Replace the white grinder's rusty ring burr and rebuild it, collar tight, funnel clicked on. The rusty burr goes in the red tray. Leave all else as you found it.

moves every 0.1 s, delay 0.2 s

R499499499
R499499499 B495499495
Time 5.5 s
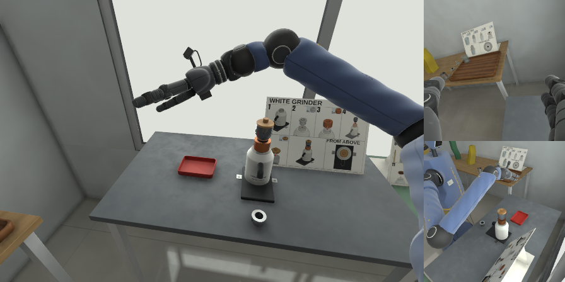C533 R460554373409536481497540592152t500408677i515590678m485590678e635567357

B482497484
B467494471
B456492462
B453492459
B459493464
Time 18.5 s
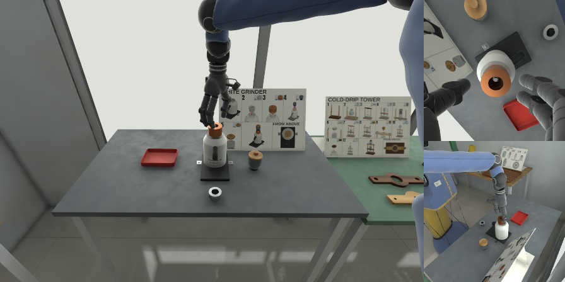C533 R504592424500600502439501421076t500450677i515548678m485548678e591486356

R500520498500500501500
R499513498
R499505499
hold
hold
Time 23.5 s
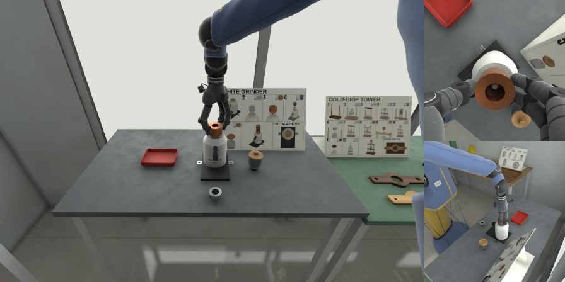C533 R503602424500600500570500571050t500463677i515535678m485536678e577471348

R500499499500534500500t500495500i500505500m500505500
R499499499500544500500i500505500
R499499500500549500500i500502500m500502500
R499499500500550500500
R499499499499550500500e505516509
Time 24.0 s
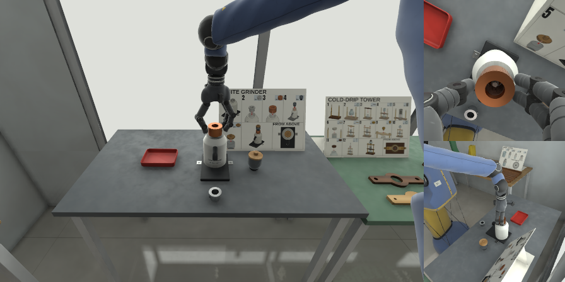C533 R503601424499600500598501521062t500457677i515542678m485542678e584481354

R499498499499549500500
R499498499500549500500
R500499499500550500500
R500499499500550500500e504514508
R500499499499549500500
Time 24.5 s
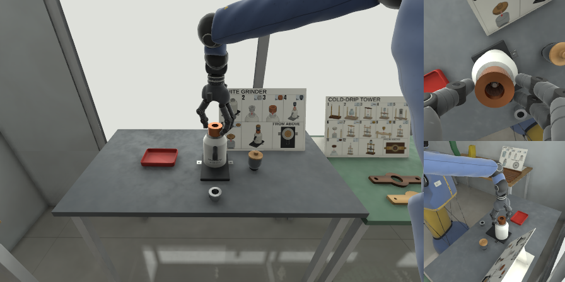C533 R503601424499600500581501441063t500457677i515542678m485542678e588487357

R499498499499549500500
R499500499500550500500e502515508
R500499499500550499500
R500498498500549500500
R500499498500549500500e502513506
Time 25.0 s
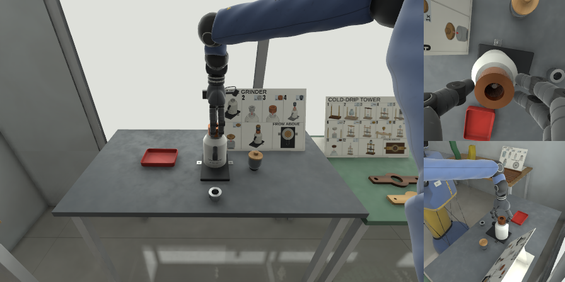C533 R503602425500600500500500400063t500457677i515542678m485542678e591494360

R500499499499550500500
R498498499499550500500
R499499498500549500500e501512506
R500499498500549500500
R500499498500549500500e501509504
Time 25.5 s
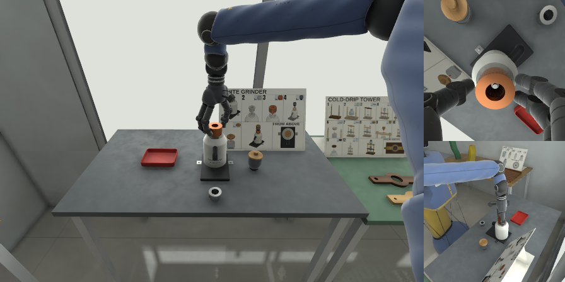C533 R503601424500600500415500448063t500457677i515542678m485542678e593501363

R500499499499547500500e497498500
R499498499500544500500e497496499
R499497498500545500500
R499499498500546500500e502510504
R499499499500546500500e500504502
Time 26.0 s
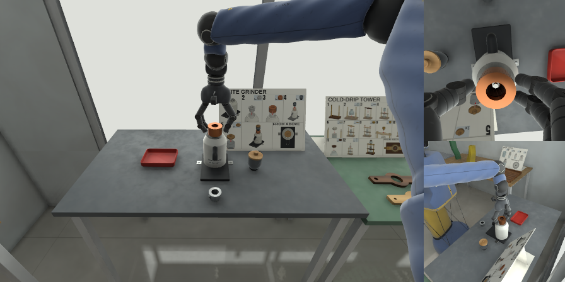C533 R503602424501600500405501533063t500457677i515542678m485542678e593502364

R499498499500545500500e500503501
R499498498500544500500e501506502
R499499499500544501500e499497499
R499499499500544501500e498496499
R499498498500535500500
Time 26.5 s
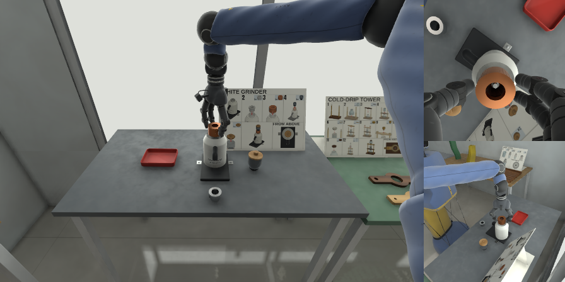C533 R503602424500600500462500593063t500457677i515542678m485542678e593502364

R499499498500518500500
hold
R500498499
hold
R499498499500500500500
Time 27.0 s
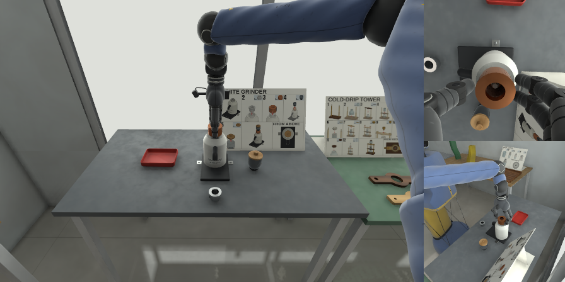C533 R503602424500600500502500600063t500457677i515542678m485542678e593502364

Rt500503500i500497500m500497500
Rt500512500i500489500m500488500e498498500
R499498498500499500500t500512500i500488500e497494498
R499498498t500503500i500498500m500498500e497496499
R499499499500497500500t500511497i500494498m500494498
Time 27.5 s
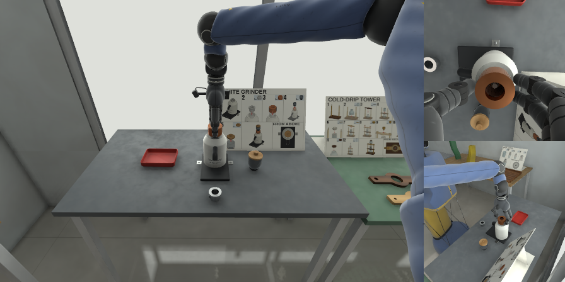C533 R503602424500600500502500600052t500462677i515537678m485536678e593502364

R499499499500490500500t500522492i500484495m500484495
R499499499500481500500t500531488i500477493m500477493
R499498499501468500500e496494498
R499497499501456500500t500532488i500475493m500475493
R499497499501451500500e494490497
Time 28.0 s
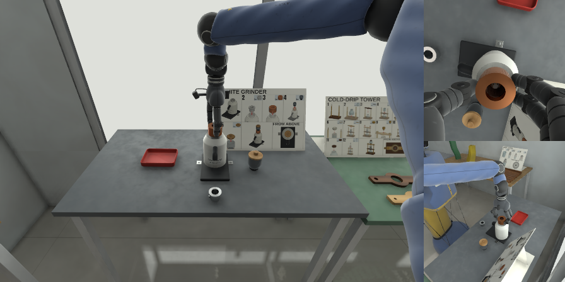C533 R503602424500600499481501598047t500465676i515535677m485535677e592500363

R499497499500450500500
R498497499500450500500e493490497
R498497499501450500500
R498497499501450500500e493488495
R498497499501450500500
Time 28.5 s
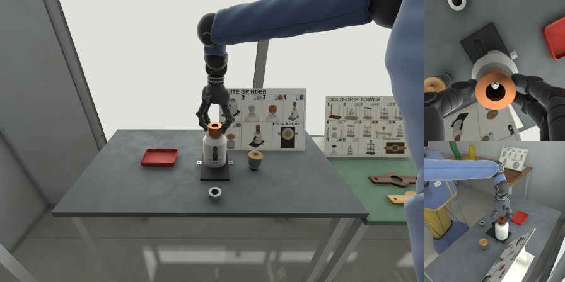C533 R503602424500600499411500545047t500465676i515534677m485534677e590494360

R498497498501450500500
R498497498501450500500e492488495
R498497498500450500500
R498497498500450500500
R498497498501450500500e490487494
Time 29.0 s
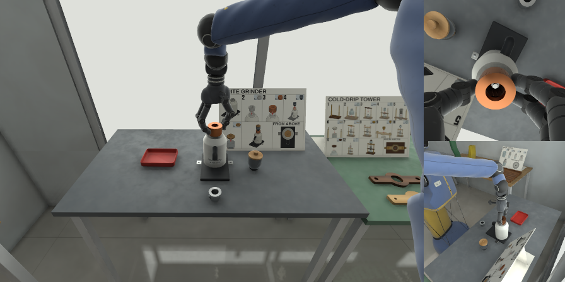C533 R503602425500600500415500447047t500465676i515534677m485534677e586485356

R498497497501450500500
R498497497501450500500
R498498497501449500500e488487494
R498498497501448500500
R498497497501448500500
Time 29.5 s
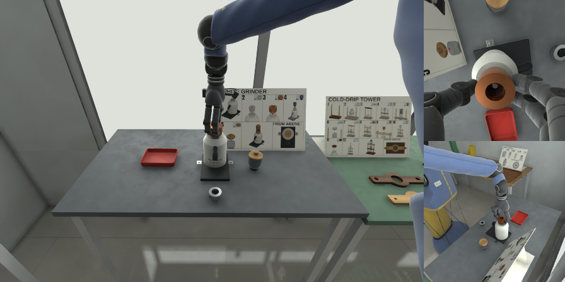C533 R503602425500600500483500401047t500464676i515534677m485534677e583479353

R498497497500448500500e485486492
R499497497501449500500
R499497497501450500500e490492495
R499497497501451500500e496498499
R499496497501452500500e500501501
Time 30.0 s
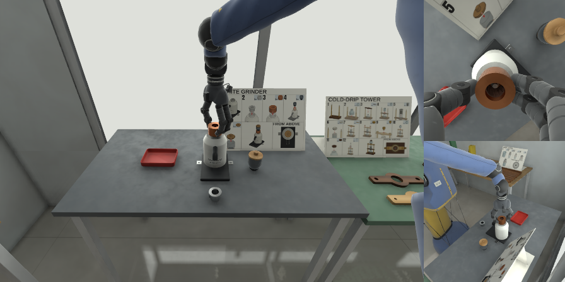C533 R503602425500600500571500430047t500464676i515534677m485534677e576470348

R499496497501453500500e501503502
R499496497500453501500e501503502
R499496497500452501500e501503502
R499496497500452500500e501503503
R499495498501452500500e501503503
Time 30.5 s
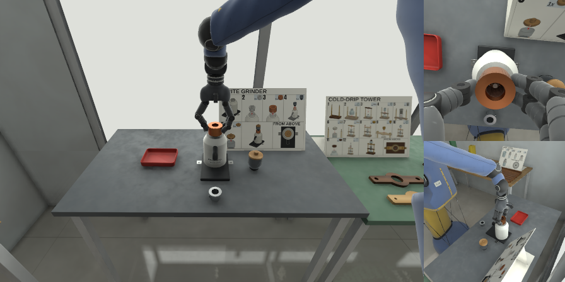C533 R503601424500600500598500521047t500465676i515534677m485534677e575469347

R499495498500457501500e501502502
R499495498500474501500e501502502
hold
hold
R499498499500500500500
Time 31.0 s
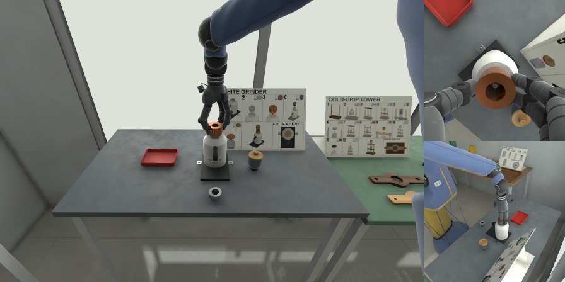C533 R503602424500600500569500572047t500465676i515534677m485534678e575469347

hold
hold
hold
hold
R499497498t500518495i500486497m500486497e503506504
R499496498500501500500t500502500i500499500m500499500e506509506
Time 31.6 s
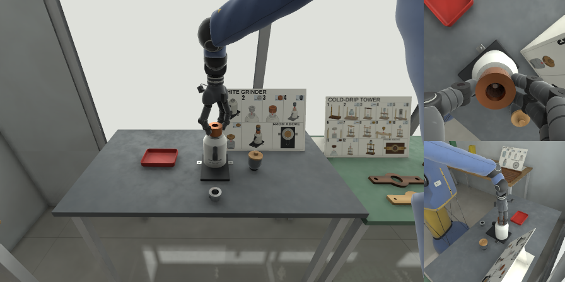C533 R503602424500600500569500572047t500465676i515534677m485534678e574469347

Rt500499500i500501500m500501500e507510507
R499496498499503501500t500498500i500502500m500502500e509511508
R500497499499511501500t500497500i500503500m500503500e511516510
R500498499500521500500t500494500i500505500m500505500
R500499499500535500500i500505500m500505500
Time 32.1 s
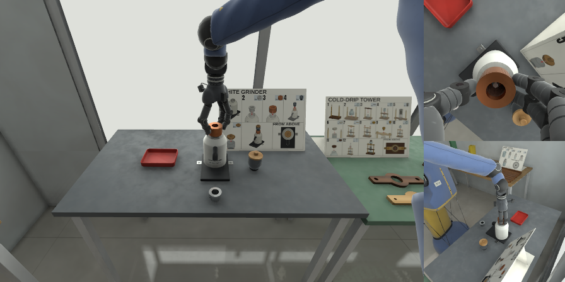C533 R503601424500600500573501569053t500462676i515537678m485537678e578472349

R499498499500546500500m500503500
R499499499499550500500
R499499500499550500500
R499499499500550500500
R499499499500550499500e505515509
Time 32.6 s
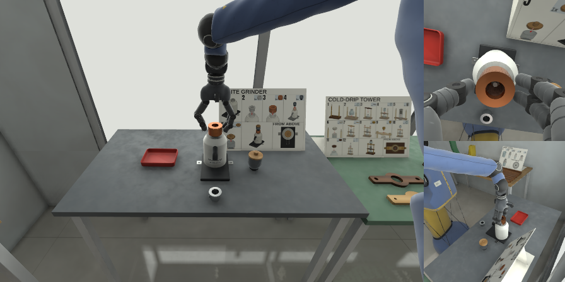C533 R503601425499600500600501492063t500457676i515542678m485542678e585482355

R499499498499550500500
R499499499499549500500e504514508
R501499499500549500500
R500498499500550499500
R500499499500550500500
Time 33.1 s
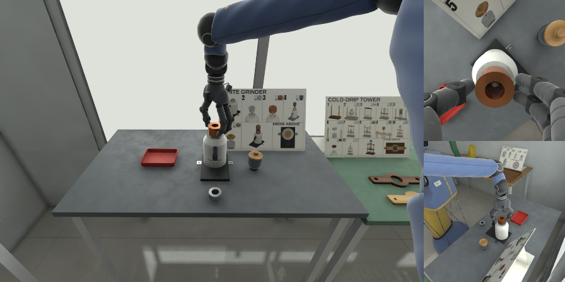C533 R503601424499600500553500415063t500457676i515542678m485542678e589489358

R499499499500549500500e502514507
R500499499499549500500
R499498499499550500500e501513507
R499499499500550500500
R500499498500549500500e502512506
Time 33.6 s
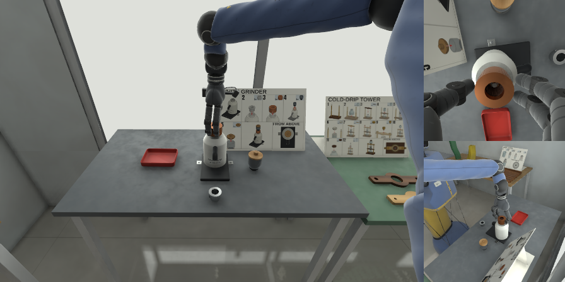C533 R503601425500600500472500404063t500457676i515542678m485542678e591495361

R499499498500549500500
R499499498499550500500
R499499498499550500500e501512505
R500499499500549500500
R499498499500546500500e499501501
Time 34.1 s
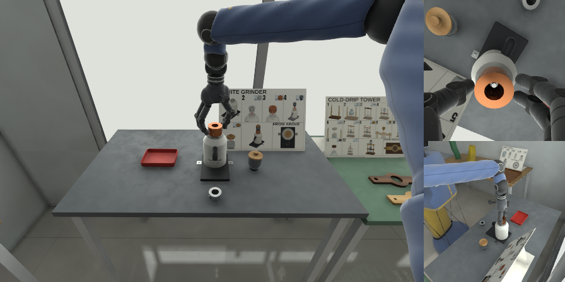C533 R503601424500600500406500466063t500457676i515542678m485542678e593501363

R500498498500544500500e497495499
R499498498500545500500
R499499498500546500500e501509504
R500500499499546500500e499504502
R499498499500545500500e499502501
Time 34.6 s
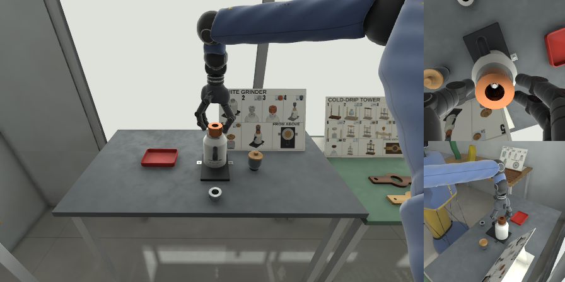C533 R503601424500600500413500550063t500457676i515542678m485542678e593502364

R499498498500544500500
R499498498500544501500e500499500
R499499499500544501500e498494498
R499498499500534500500
R499499499500516500500
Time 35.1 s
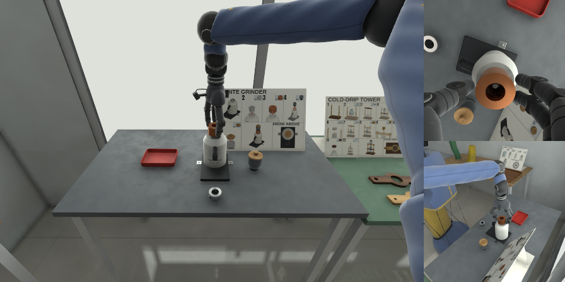C533 R503601424500600500488500599063t500457676i515542678m485542678e593502364

hold
hold
hold
Rt500508500i500492500m500492500e498497499
R500498498500499500500t500512500i500488500m500488500
Ri500488500e498496499
